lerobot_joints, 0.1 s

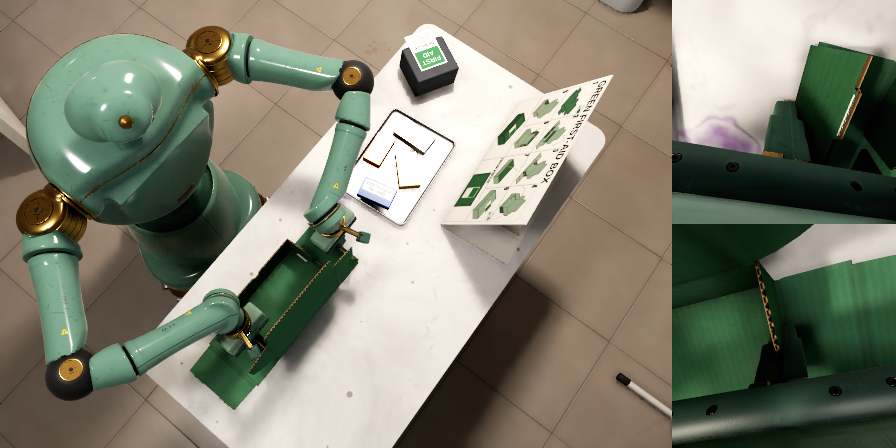R joints 113 40 -113 113 -138 78 -120, 565 -172 758, 35 -1 -94, -2 -100 0, 2. L joints 110 31 -108 101 106 -91 99, 557 146 754, 13 9 -99, -1 -100 -9, 0. Torso joints 163. Base. Camera 794 -153 2093, -19 23 -95, 79 62 -1
{"right_j1.pos": 112.8, "right_j2.pos": 39.8, "right_j3.pos": -113.0, "right_j4.pos": 112.9, "right_j5.pos": -138.0, "right_j6.pos": 78.2, "right_j7.pos": -119.6, "right_grip.pos": 2, "left_j1.pos": 110.0, "left_j2.pos": 30.7, "left_j3.pos": -107.6, "left_j4.pos": 101.4, "left_j5.pos": 106.4, "left_j6.pos": -90.6, "left_j7.pos": 98.9, "left_grip.pos": 0, "t1.pos": 162.6, "forward.pos": 0.0, "left.pos": 0.0, "turn_left.pos": 0.0}

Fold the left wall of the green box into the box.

{"right_j1.pos": 111.7, "right_j2.pos": 39.4, "right_j3.pos": -113.4, "right_j4.pos": 112.0, "right_j5.pos": -138.1, "right_j6.pos": 77.2, "right_j7.pos": -120.0, "right_grip.pos": 0, "left_j1.pos": 110.7, "left_j2.pos": 29.9, "left_j3.pos": -107.2, "left_j4.pos": 101.0, "left_j5.pos": 107.6, "left_j6.pos": -90.9, "left_j7.pos": 99.1, "left_grip.pos": 0, "t1.pos": 161.8, "forward.pos": 0.0, "left.pos": 0.0, "turn_left.pos": 0.0}
